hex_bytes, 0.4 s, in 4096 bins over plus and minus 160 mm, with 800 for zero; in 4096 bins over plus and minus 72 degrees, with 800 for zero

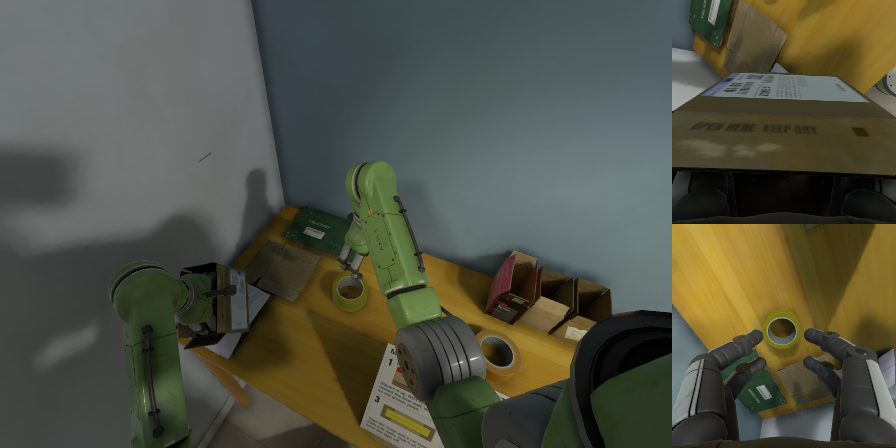R 67 613 446, 0 100 0, -73 0 -68, 45, tips 18 -30 146, 18 31 146, -18 31 146, -18 -30 146. L -269 620 343, 4 90 43, 15 42 -89, 106, tips 19 62 149, 18 -60 152, -18 -61 152, -18 61 151. Base. Camera 835, 0 73 69, 100 0 0

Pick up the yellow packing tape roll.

67C7E89F17FB8045FEA798007BE81A80086481B80085981B80079A81B87B9188ECA93A10996000800800800800800800800800800800800800800800800
